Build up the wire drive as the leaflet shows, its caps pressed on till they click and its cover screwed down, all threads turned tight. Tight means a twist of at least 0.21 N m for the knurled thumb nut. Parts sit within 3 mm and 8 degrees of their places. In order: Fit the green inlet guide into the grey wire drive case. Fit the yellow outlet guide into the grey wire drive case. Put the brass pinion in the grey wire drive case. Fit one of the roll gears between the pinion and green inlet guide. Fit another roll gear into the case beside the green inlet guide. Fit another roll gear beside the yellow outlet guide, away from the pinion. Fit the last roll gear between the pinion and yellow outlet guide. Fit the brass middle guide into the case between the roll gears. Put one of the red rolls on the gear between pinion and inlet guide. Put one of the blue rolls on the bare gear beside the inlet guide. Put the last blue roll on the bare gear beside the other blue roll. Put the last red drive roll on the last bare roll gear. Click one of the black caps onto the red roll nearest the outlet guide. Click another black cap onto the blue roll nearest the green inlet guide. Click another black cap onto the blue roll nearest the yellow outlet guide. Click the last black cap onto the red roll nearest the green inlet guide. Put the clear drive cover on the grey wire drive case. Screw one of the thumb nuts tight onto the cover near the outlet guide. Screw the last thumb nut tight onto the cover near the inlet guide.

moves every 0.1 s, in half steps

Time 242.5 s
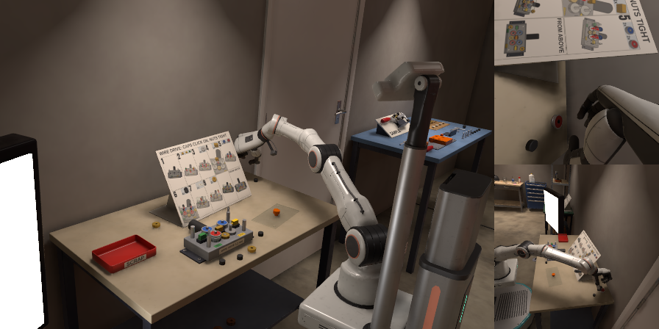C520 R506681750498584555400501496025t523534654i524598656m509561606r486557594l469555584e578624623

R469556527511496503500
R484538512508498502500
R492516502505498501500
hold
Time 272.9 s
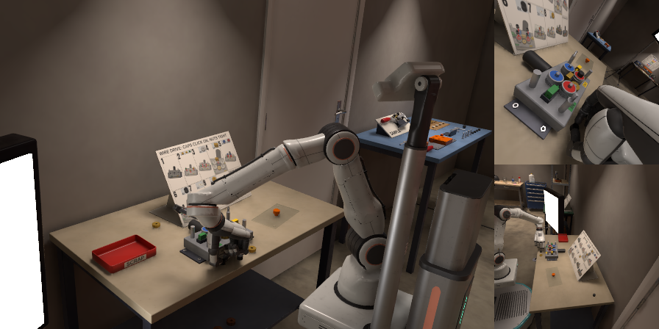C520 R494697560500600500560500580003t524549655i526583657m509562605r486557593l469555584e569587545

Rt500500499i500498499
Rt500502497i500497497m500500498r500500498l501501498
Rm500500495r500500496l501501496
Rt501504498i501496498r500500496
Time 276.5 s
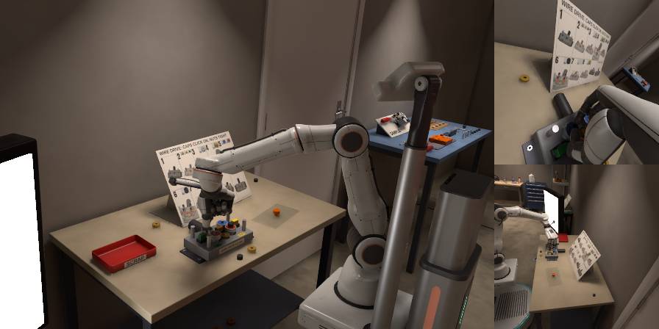C520 R479680587499600500514500599003t524549655i526582657m509564589r486560580l469559573e578583551

R503516501
R503518501501500497500
R503518501
R503518501499500498500
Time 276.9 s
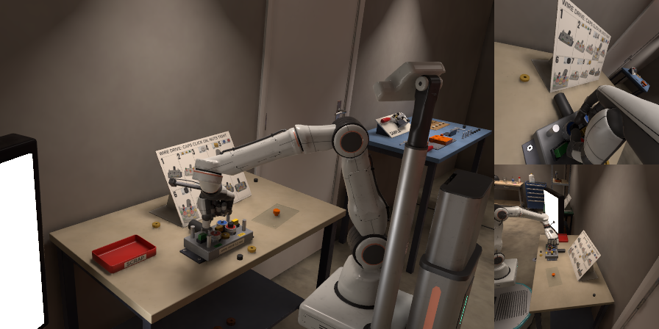C520 R479680587500600501514499599003t524549654i527582657m509564589r486560580l469559573e577583551

R503514501
R503506501
R503498501
R503494501i501490495m500500499
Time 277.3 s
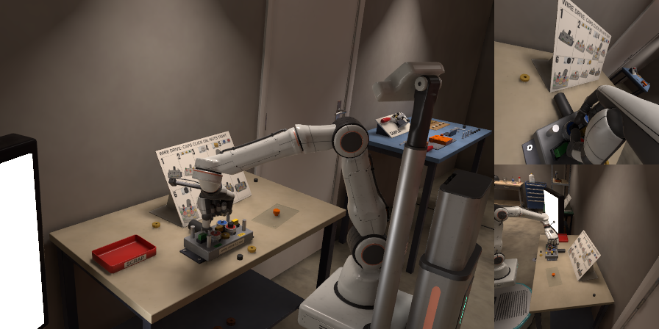C520 R479680587500600500514500599003t524549655i527582658m509564589r486560580l469559573e578583551

R503492501
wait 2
Rt501507496i501492496
Rt500503499i500497499
Rt500499500i500501500
Rt500498500i500502500
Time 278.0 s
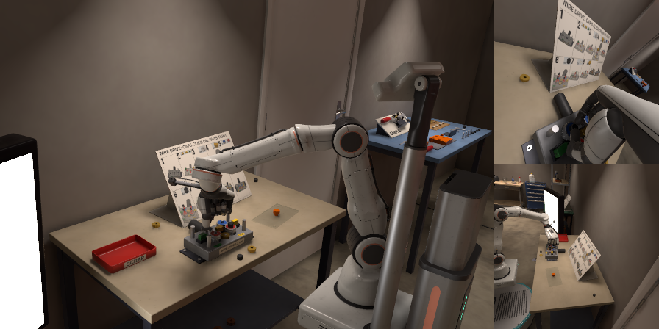C520 R479679587500600500514500599003t524549655i525582658m509564589r486560580l469559573e578583551

Rt500497500i500503500
Rt500495500i499506500m500499505r500499502l500499502
Rt500495499i499507499m500498510r500496505l501496504
Rt500497499m500497511r500498508l501498507
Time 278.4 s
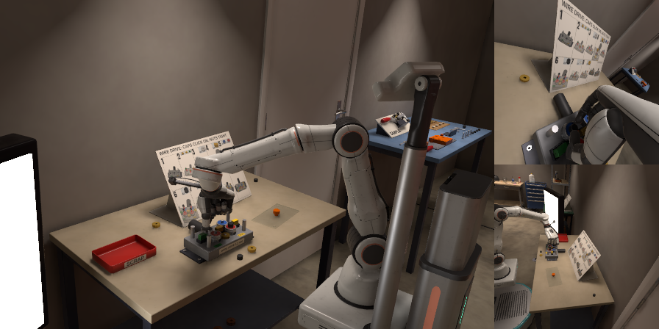C520 R479679587500600500514500599010t524544655i525588657m509563594r486559582l469557575e578583551

Rm500499510r500499506l501499504
Rm500500503r500500503l501500503
R503496501m500500503r500500503l500500502
R503482501m500501503r500500503l500500502
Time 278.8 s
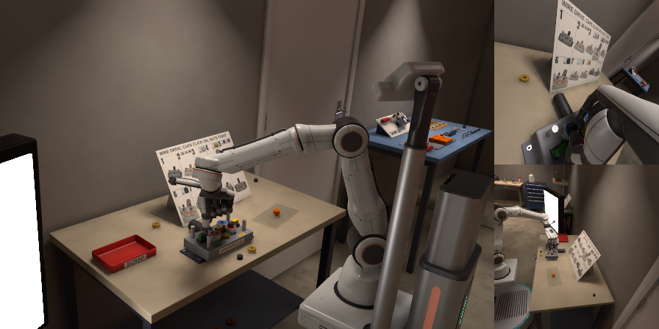C520 R479679587500600500514500599012t524543654i525591657m509561602r486557589l470556580e578583551

R509466499m500500503r500500503l500500502
R535466496500502500500i500499500m500501502r500500503l501500502
R564476491500504500500r500500503l501500503
R583492480500508500500
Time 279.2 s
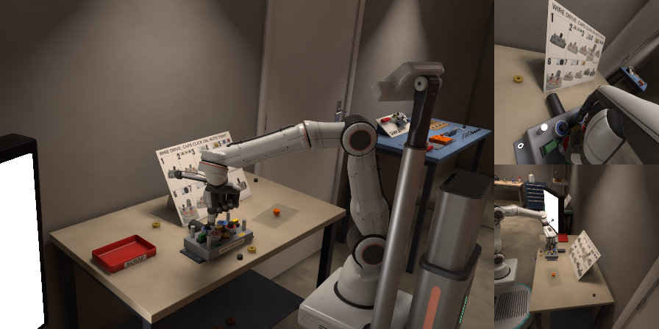C520 R484674586500600500515500599012t524543654i525591657m509562605r486557592l470556582e585581551

R589506467500510500500
R581520453499512498500
R570532441499512498500
R553544437499512498500
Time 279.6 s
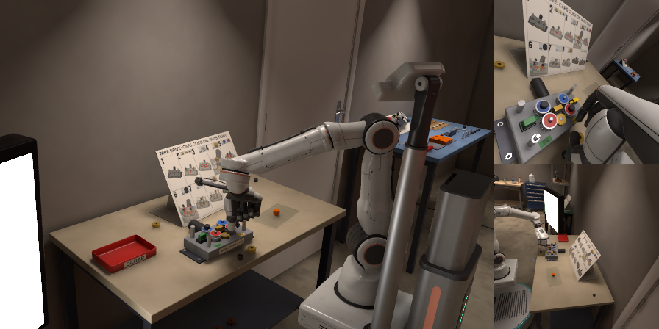C520 R503677576499600501523500597012t524543654i525590657m509562605r486557594l470556584e598579550

R539554440498512497500
R523552459
R512546477
R505528493
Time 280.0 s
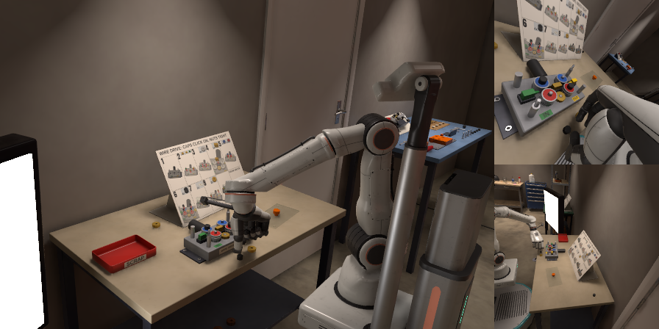C520 R508688567500600501529499596012t524543654i525590657m509562605r486557594l470556584e596579549

hold
hold
R502498499
R501502502
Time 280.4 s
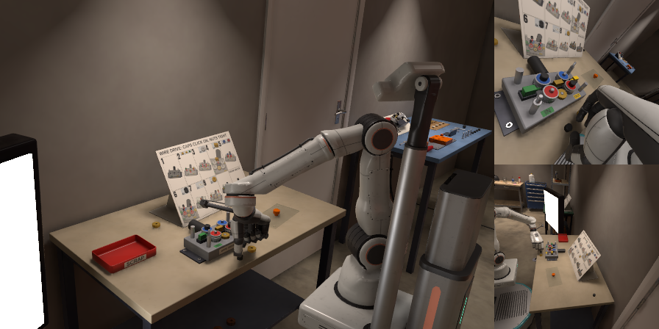C520 R509689566500600500529500596012t524543654i525590657m509562605r486557594l470556584e595579549

R499516510
R498532517
R501530513
R501518506
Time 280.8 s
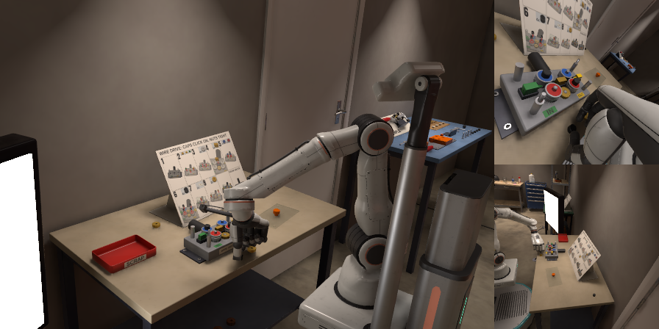C520 R508694569501600500529500596012t524543654i525590657m509562605r486557594l470556584e592580549

R501512502
R503512501
hold
hold
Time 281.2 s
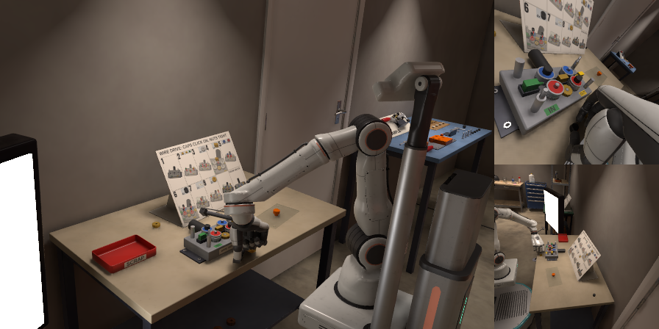C520 R508697569500600500529500596012t524543654i525590657m509562605r486557594l470556584e591580549

hold
Rt500505500i500495500
hold
Ri501495500
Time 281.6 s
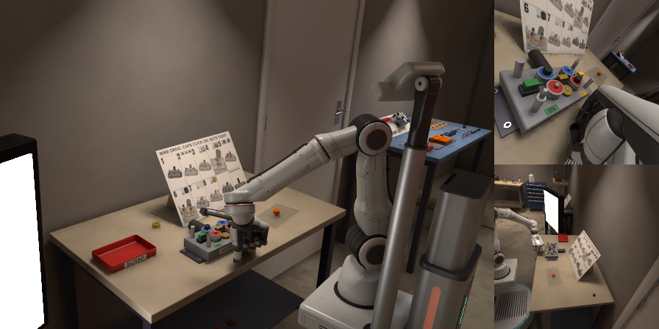C520 R508697569500600500528500596006t524547654i525586657m509562605r486557594l470556584e591580549

Rt501502501i501494500
Rt500502501
Rt500503500i500494500
Rt500500499i500499499
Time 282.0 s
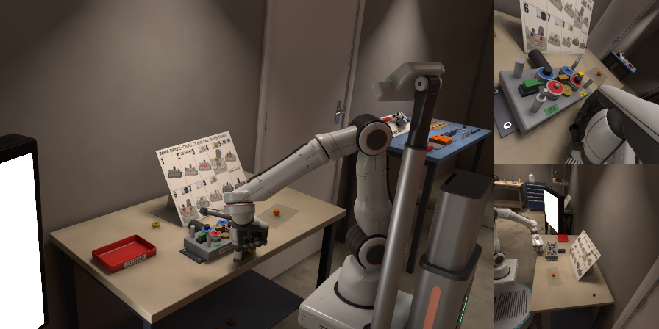C520 R508696569500600500528500596002t524548655i526582658m509562605r486557594l470556584e591580549

Rt501502498i501497498m500500498r500500498l500500499
Ri501496497m500500496r500500496l500500496
Rt500504498m500500495r500500496
Ri500495498m500500495r500500496l501501496
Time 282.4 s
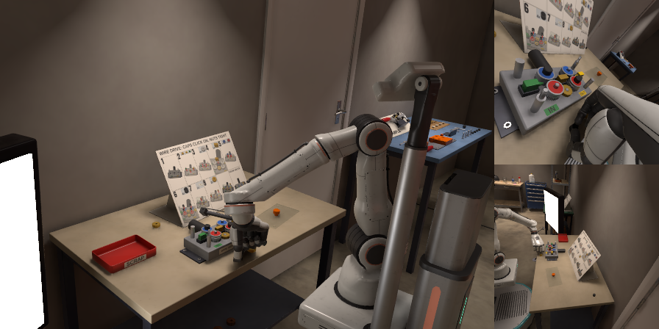C520 R508696569500600500528500596002t524548654i526581656m509562601r486557590l470556581e591580549

Rt500505498m500500496r500500496l501501497
R501500502t501506498i501494498m500500496r500500496l501501497
Rt501507497m500500496r500501496l500501497
Rm500500496r500501496l500501497
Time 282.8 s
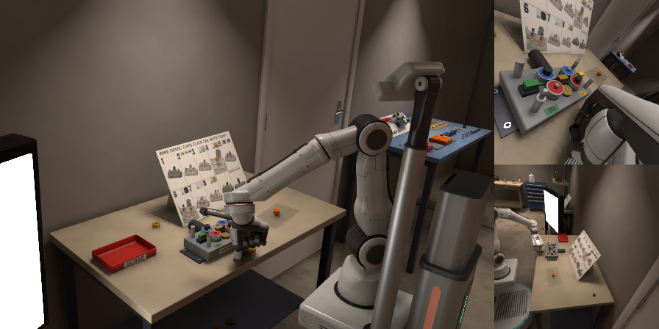C520 R508696569500600500528500596002t524548655i526581657m509562595r486558585l470558576e591580549

R501494502i501494497m500500496r499501496l500501497
R501484502500496500500m500500496r499501496l500501497
R499470503501482502500
R499460505500464500500m500501497r500502498l500501498
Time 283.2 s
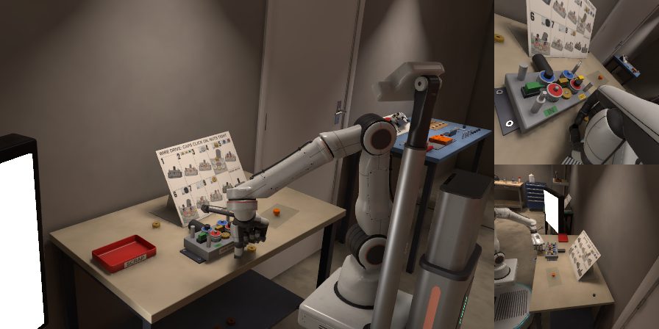C520 R508692569500600500519500598002t524548654i526581657m509562591r486559581l469559573e595579549

R495454512500452500500
R493454520500448500500
R489456525499448503500
R487460529501448502500
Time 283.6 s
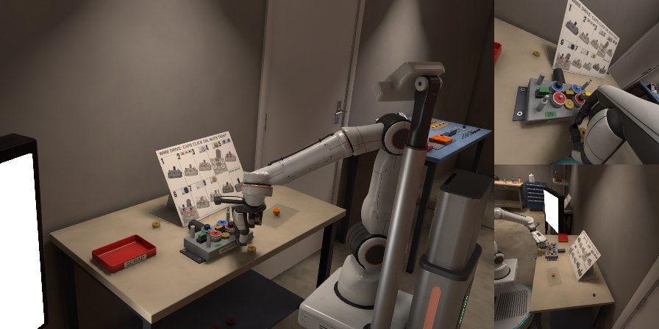C520 R505683573500600499480501598003t524548654i526581657m509563589r486560580l469559572e610579551

R484462532501446502500
R482466536501446502500
R479470540499446503500
R479476540499448503500
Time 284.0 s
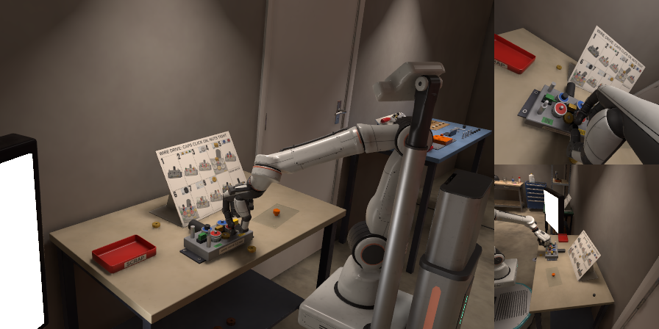C520 R501677581502600499443502582003t524548654i526581657m509563589r486560580l469559572e621580550

R479480540502450503500
R479484540502452503500
R481486539500456504500
R482488536500462504500
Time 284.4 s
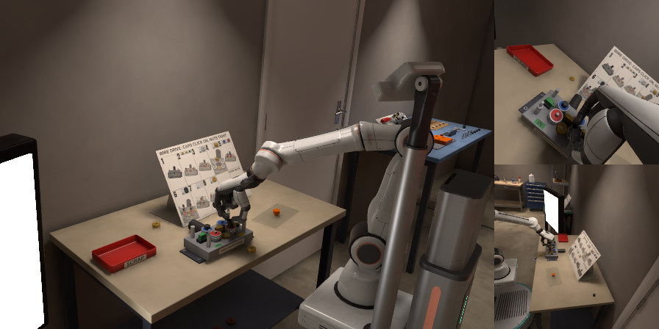C520 R497674589501600500418501557003t524548654i526581657m509563589r486560580l469559572e622580546

R482492533499464503500
R486496531499466503500
R484496532499464503500
R485498530499466503500
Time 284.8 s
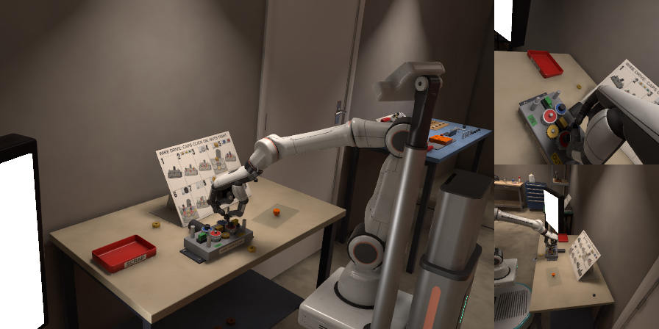C520 R493673595501600500405501532003t524548654i526581657m509563589r486560580l469559572e616580546

R483502531499466503500
R487512529498462501500
R486518524499464503500
R492512514499478503500
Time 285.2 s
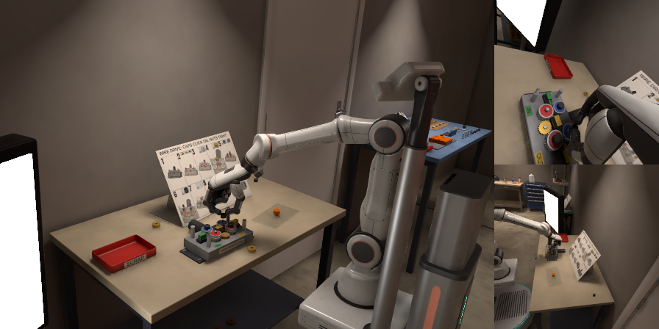C520 R490675600500600500400500506003t524548654i526581657m509563589r486560580l469559572e606579550

R499504505
hold
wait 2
R502498499
hold
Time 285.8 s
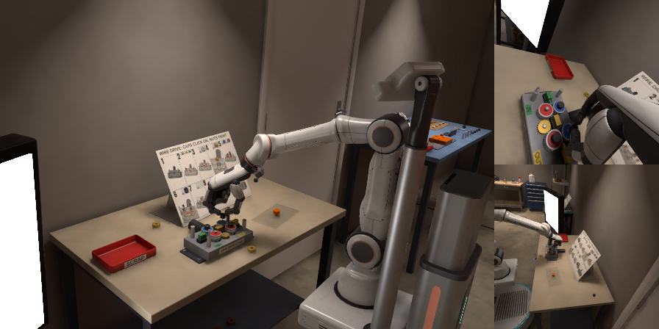C520 R490675601500600500400500505003t524548654i526581657m509563589r486560580l469559572e605579551

R503500498
hold
hold
hold
R500502500502498499500t501509497i501492496m500501500r499501499
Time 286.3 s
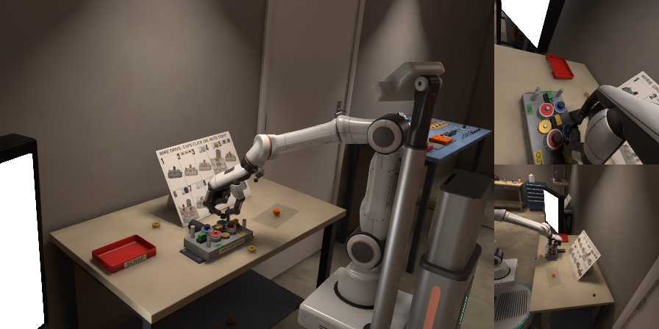C520 R490676600500600500400500505003t524548654i526581657m509563589r486560580l469559572e605579551

R498506501i502491496
R498510501502500499500
R501508502
R503508501
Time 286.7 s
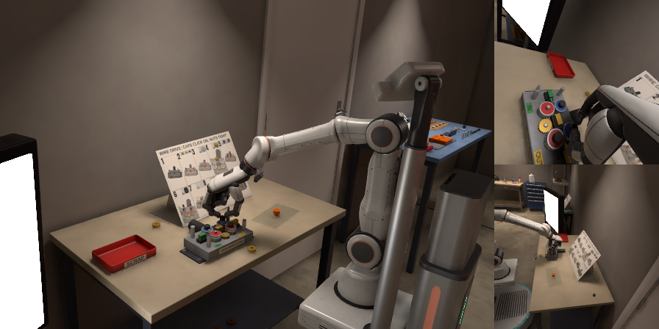C520 R490678601501600501400501505003t524548655i526581657m509564589r485561579l469560572e604579551

R503508501
R502510499
R502510499
R502512499
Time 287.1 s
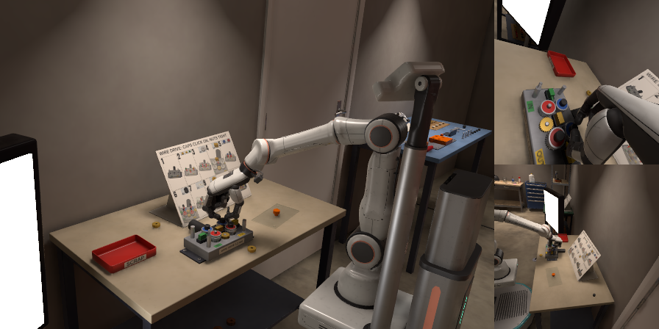C520 R490680601501600501400501505003t524548655i526581657m509564589r485561579l469560572e604579552

R502514499
R502518499
R502518499
R503518498
R503516498
R503510498
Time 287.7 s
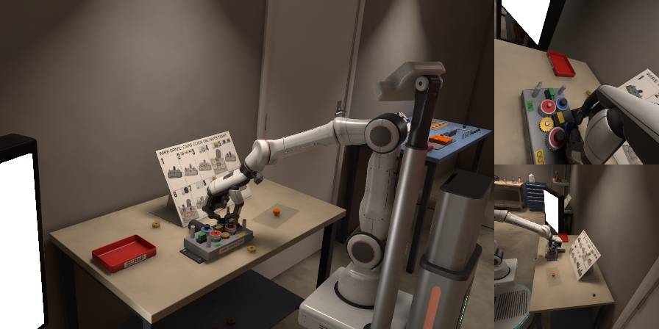C520 R489680601500600501400500505004t524548654i526581656m509564589r485561579l469560572e604579552

R503502498
R503496498
R502492499
hold
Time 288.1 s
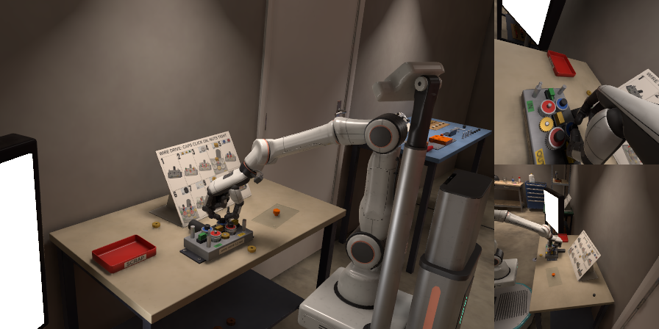C520 R490680601501600501400501505003t524548655i526581657m509564589r485561579l469560572e604579552

hold
Rt501507496i501493496
Rt500502499i500498499
Rt500499500i500501500
Rt500498500i500502500
Rt500498500i500503500
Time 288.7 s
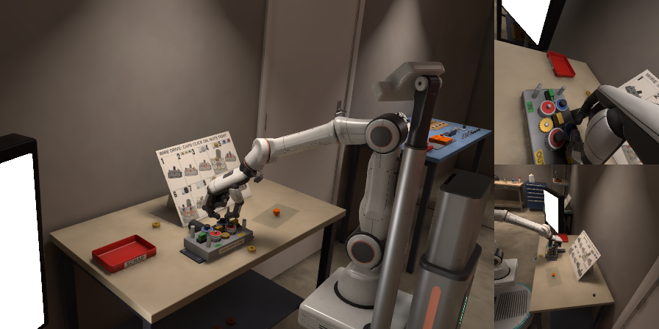C520 R490679600501600501400500505005t524547656i526582657m509564589r485561579l469560572e604579551

Rt500496500i499506500m500499504r500499502l500499502
R503500501t500495499i499508499m500499508r501495505l501496504
Rt500497499m500499508r500497508l500498506
Rm499500509r500499505l502497506
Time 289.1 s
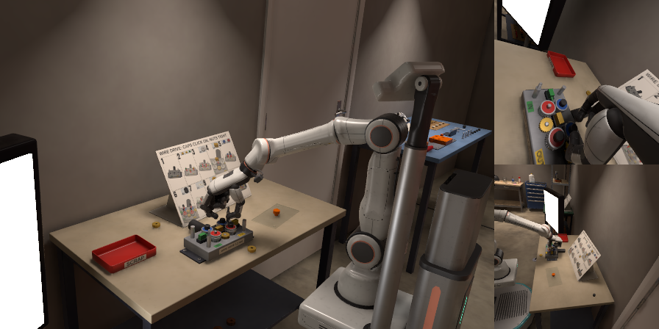C520 R490679601501600501400501505013t524543655i525590656m509563597r486557586l469557577e604579551

Rm499499508r500500503l501499508
R502496499m500499506r500500503
R501480502i500499500m500500503r500500503
R505462509m500500502r500500503
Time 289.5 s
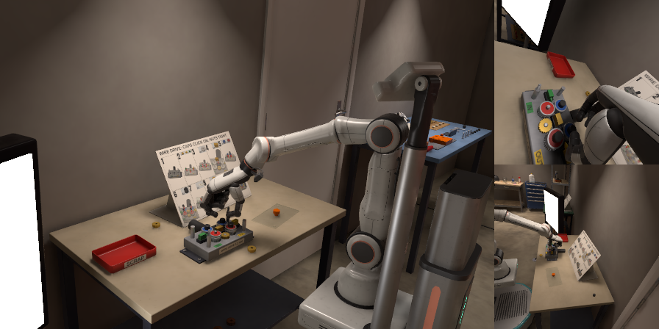C520 R490677601501600501400500505012t524543655i525590657m509562604r486557590l469555584e605579551

R516454535500504500500r500500503l501500501
R527460563500508500500r500500503
R536476586499518498500r500500503
R540488597499526498500
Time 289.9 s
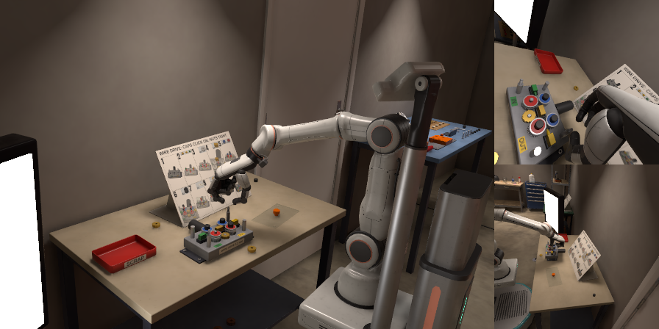C520 R496669615501600501401501515012t524543655i525590657m509562605r486557594l470555585e605579551

R540498601500530500500
R539500602500530500500
R537500603502530499500
R537500603502530499500
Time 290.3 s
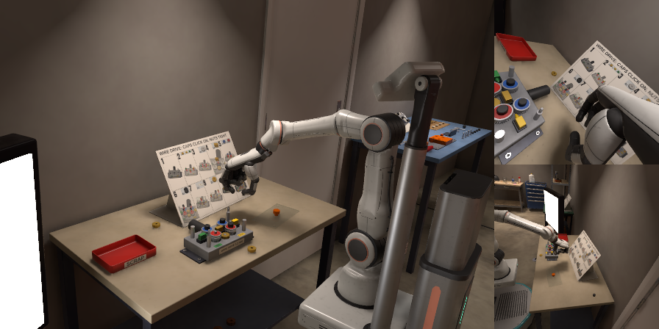C520 R504669637500600499407500536012t524543655i525590657m509562605r486557594l470555585e602579554

R535500604502532499500
R533500604502532499500
R532500606504532500500
R530500603504530500500
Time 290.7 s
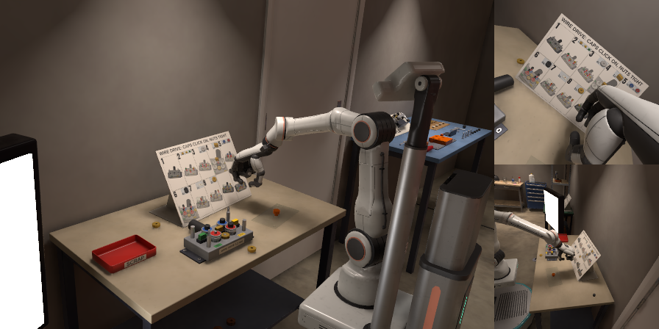C520 R511669660500600499418501557012t524543655i525590657m509562605r486557594l470555585e598580562

R529500606502530499500
R528500604502528499500
R527500607504524500500
R525500606504516500500
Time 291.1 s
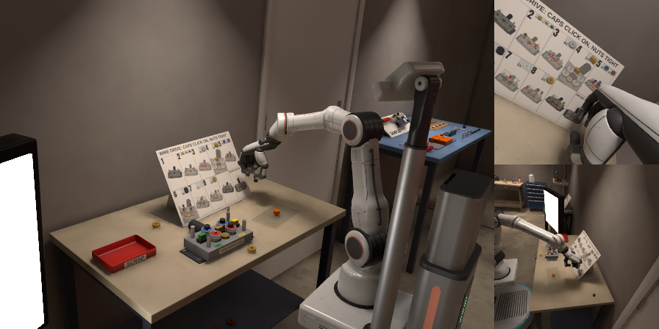C520 R517669682500600499430501571012t524543655i525590657m509562605r486557594l470555585e593583573

R523500607503508501500
R521502608
R520506606
R519508605
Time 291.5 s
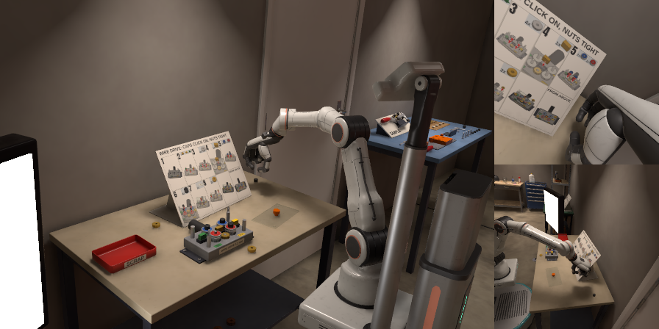C520 R521670705500600498431501572012t524543655i525590657m509562605r486557594l470555585e588590590

R517514606
R514520603
R514528603
R512536600
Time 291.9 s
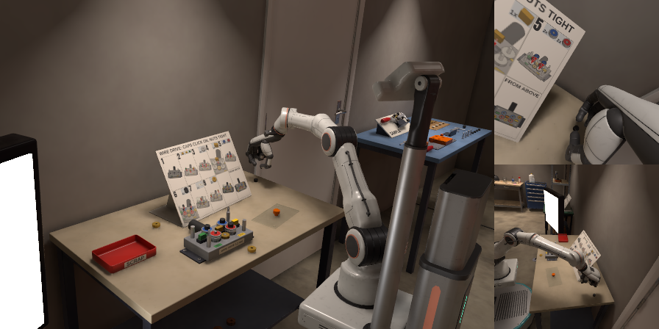C520 R524675728500600498431502572012t524543655i525590657m509562605r486557594l470555585e585604609

R510548589
R506558578
R503556554
R501548530
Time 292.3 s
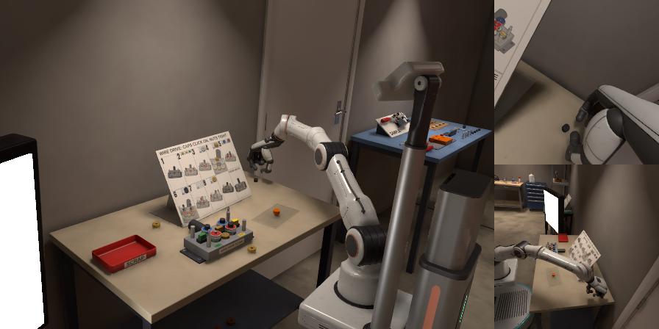C520 R526687742500600498431501572012t524543655i525590657m509562605r486557594l470555585e583622624

R499526510
hold
hold
hold
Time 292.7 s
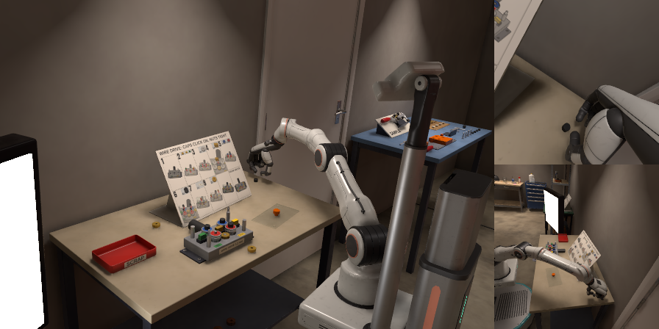C520 R526689743500600499431500573012t524543655i525590657m509562605r486557594l470555585e583623625

hold
hold
R499496498
R498494497
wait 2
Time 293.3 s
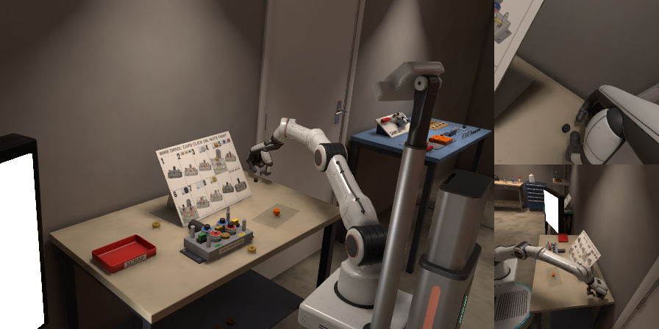C520 R525689743500600499431500573012t524543655i525590657m509562605r486557594l470555585e583623624

hold
R490516494
R483530491
R486530492
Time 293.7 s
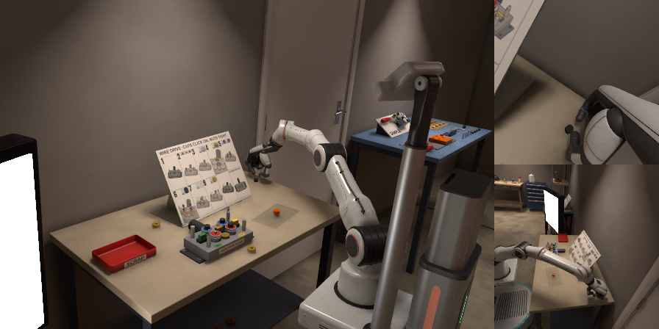C520 R523693743500600499431500573012t524543655i525590657m509562605r486557594l470555585e582624624

R496516498
R501510497
R501510497
R501506497
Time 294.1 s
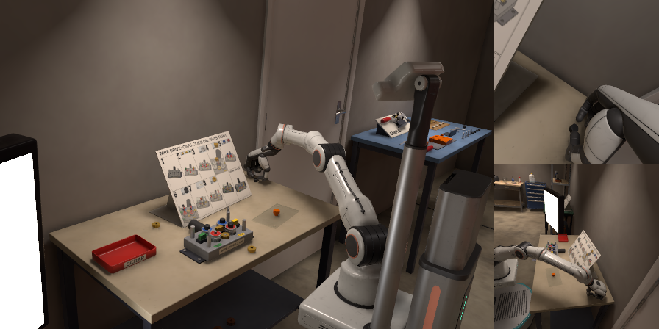C520 R523696742500600499431500573012t524543655i525590657m509562605r486557594l470555585e582624624

hold
hold
hold
Rt500505500i500495500
hold
